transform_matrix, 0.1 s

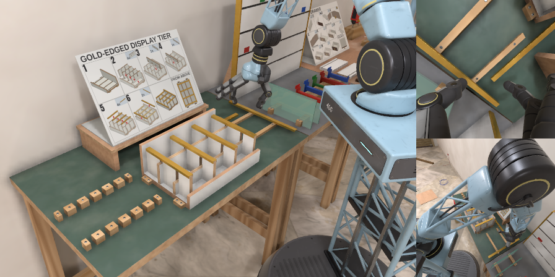R 286 -499 77, 17 -2 -99, 98 -13 17, 79, tips 0 -52 175, 30 124 157, 0 50 178, -30 125 157. Base. Camera 674 798 768, -15 -82 -55, -99 16 3
matrix: 0.128 0.978 0.168 0.286 0.992 -0.126 -0.021 -0.499 0.001 0.169 -0.986 0.077; gripper: 0.079; thumb: 0.000 -0.052 0.175; index: 0.030 0.124 0.157; middle: 0.000 0.050 0.178; ring: -0.030 0.125 0.157
base: 0.000 0.000 0.000

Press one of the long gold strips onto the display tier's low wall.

matrix: 0.128 0.978 0.167 0.287 0.992 -0.127 -0.021 -0.501 0.001 0.169 -0.986 0.071; thumb: 0.000 -0.052 0.176
